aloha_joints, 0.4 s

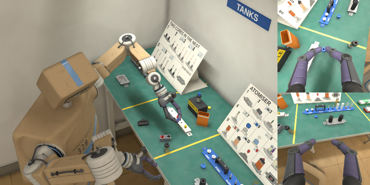R joints 124 12 -107 138 -72 -39 -78, 422 -64 118, 72 33 -62, 42 -91 0, 44, tips 0 -31 146, 0 30 147. L joints 127 67 -119 126 -46 -10 -152, 468 283 99, 60 -33 -73, -49 -87 0, 6, tips 0 11 145, 0 -11 146. Torso joints 366. Base. Camera 540 -931 1227, -17 76 -62, 98 21 -1
[2.220, 1.164, -2.076, 2.206, -0.808, -0.174, -2.653, 0.05, 0.000, 0.011, 0.145, 0.000, -0.011, 0.146, 2.169, 0.202, -1.862, 2.401, -1.250, -0.673, -1.355, 0.35, 0.000, -0.031, 0.146, 0.000, 0.030, 0.147, 0.366, 0.000, 0.000, 0.000]

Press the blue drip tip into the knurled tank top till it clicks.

[2.150, 0.965, -1.994, 2.260, -0.748, -0.186, -2.599, 0.00, 0.000, -0.004, 0.138, 0.000, 0.012, 0.134, 2.170, 0.201, -1.861, 2.400, -1.250, -0.671, -1.353, 0.35, 0.000, -0.031, 0.146, 0.000, 0.029, 0.146, 0.366, 0.000, 0.000, 0.000]
